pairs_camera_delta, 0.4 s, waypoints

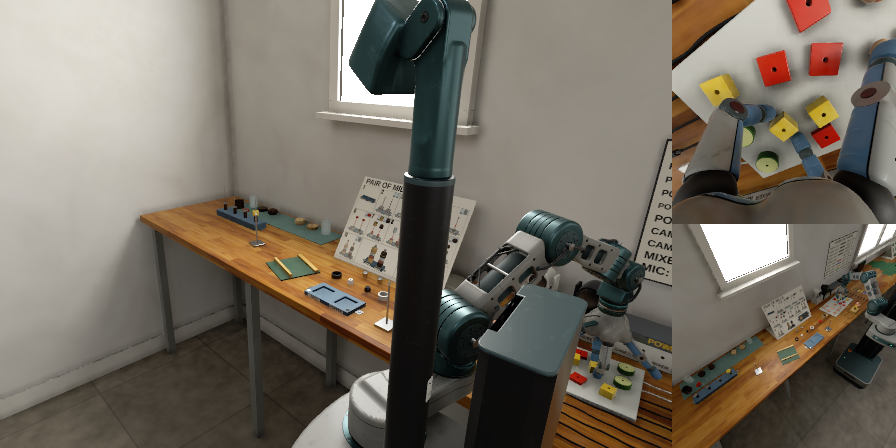R 664 360 1083, -2 95 32, 42 -29 86, 37, tips 0 -28 158, 124 0 139, 0 28 157, -124 0 138. Base. Camera 1558, 2 -94 -33

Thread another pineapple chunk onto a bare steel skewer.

position x=+0 y=+0 z=+0 rotation rx=+0.1 ry=+0.0 rz=-0.1 grip=-14 thumb thumb_x=+0 thumb_y=+5 thumb_z=+0 index index_x=+0 index_y=+0 index_z=+1 middle middle_x=+0 middle_y=-8 middle_z=+0 ring ring_x=+0 ring_y=+0 ring_z=+0 | base forward=+0 left=+0 turn_left=+0.0
